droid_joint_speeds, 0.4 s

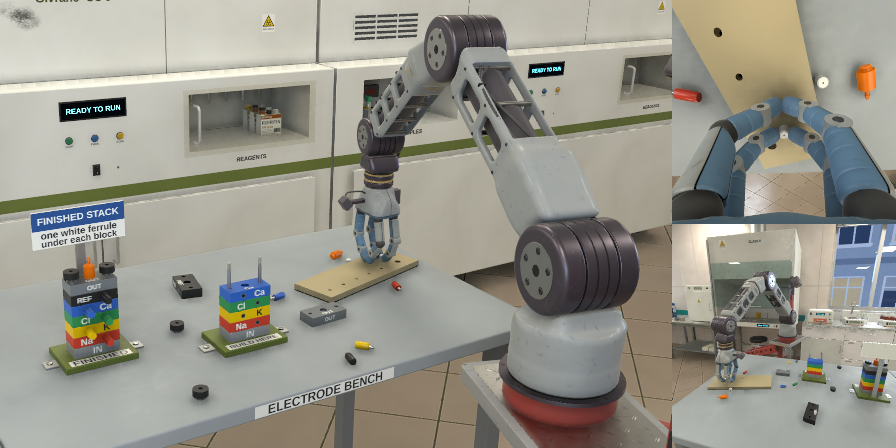R joints 83 50 81 -1 49 -12, 360 -660 33, -1 -1 -100, 32 -95 1, 0, tips 18 -8 146, 18 5 147, -18 12 147, -18 -12 147. Torso joints 398. Base. Camera 900 1036 699, -24 -91 -32, -97 25 3

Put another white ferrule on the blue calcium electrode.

[-0.14, -0.21, 0.20, 0.00, 0.01, 0.29, 1.00, 0.000, 0.000, 0.000, 0.000, 0.000, 0.000, 0.000, 0.000, 0.000, 0.000, 0.000, 0.000, 0.000, 0.000, 0.000, 0.000]
